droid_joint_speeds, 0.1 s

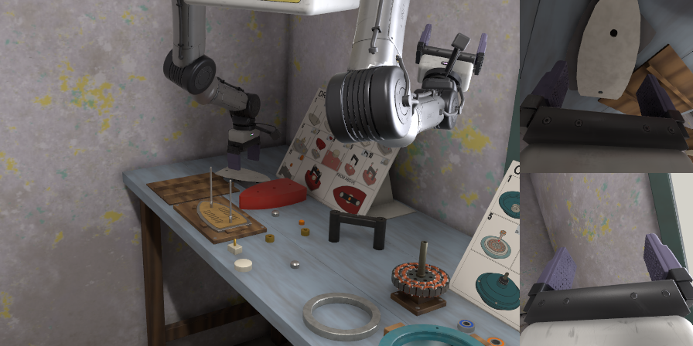R joints -51 16 4 134 9 46 15, 230 -275 514, 76 17 62, 30 -95 -12, 94. L joints 12 19 -3 54 20 -67 87, 427 411 64, 0 0 -100, -99 -11 0, 94. Torso joints 653. Base. Camera -1003 -757 696, 74 58 -34, 62 -79 1

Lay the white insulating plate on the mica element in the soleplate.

[0.01, 0.00, 0.00, 0.00, 0.00, -0.01, 0.00, 0.00, 0.02, -0.01, 0.00, -0.05, -0.01, 0.03, -0.01, 0.00, 0.000, 0.000, 0.000, 0.00]
